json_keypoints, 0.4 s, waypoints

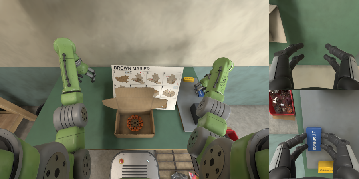R 562 -493 35, 0 0 -100, -2 100 0, 36, tips 18 -26 146, 18 26 146, -18 26 146, -18 -26 146. L 572 310 168, 14 1 -99, 0 100 1, 60, tips 18 38 147, 18 -38 146, -18 -38 146, -18 37 146. Base. Head 0 54. Camera 107 -1 696, 58 0 -81, 0 -100 0
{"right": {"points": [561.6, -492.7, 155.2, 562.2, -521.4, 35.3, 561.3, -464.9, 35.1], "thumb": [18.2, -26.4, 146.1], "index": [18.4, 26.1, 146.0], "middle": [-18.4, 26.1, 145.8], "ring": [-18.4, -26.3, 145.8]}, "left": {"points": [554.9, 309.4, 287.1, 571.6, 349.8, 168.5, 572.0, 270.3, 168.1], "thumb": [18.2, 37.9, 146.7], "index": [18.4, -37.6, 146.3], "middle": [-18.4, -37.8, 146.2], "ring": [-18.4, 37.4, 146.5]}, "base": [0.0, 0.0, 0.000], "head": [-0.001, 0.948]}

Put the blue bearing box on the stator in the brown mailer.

{"right": {"points": [551.3, -487.1, 265.2, 561.8, -514.8, 146.9, 561.2, -472.0, 144.6], "thumb": [18.2, -14.2, 142.4], "index": [18.4, 7.1, 139.8], "middle": [-18.4, 8.1, 140.7], "ring": [-18.4, -7.8, 139.6]}, "left": {"points": [554.9, 309.4, 287.2, 571.5, 350.0, 168.6, 571.9, 270.1, 168.2], "thumb": [18.2, 37.7, 146.8], "index": [18.4, -37.9, 146.4], "middle": [-18.4, -38.1, 146.2], "ring": [-18.4, 37.6, 146.5]}, "base": [0.1, 0.0, 0.000]}
